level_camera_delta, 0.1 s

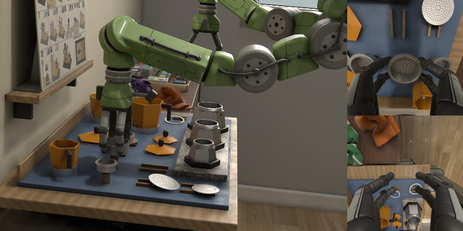R 121 309 1874, 0 100 -1, 100 0 -9, 45, tips 19 -30 147, 18 31 146, -18 30 147, -18 -30 146. L -105 423 1261, 1 100 0, -11 0 -99, 54, tips 19 34 146, 18 -35 146, -18 -36 147, -18 35 146. Base. Camera 1329, 2 26 96, 100 -8 0

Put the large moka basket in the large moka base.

Ri500500500m500500500r500500500 L500481500500500500485t500496499i500504499m500505499r500496499 B500500500
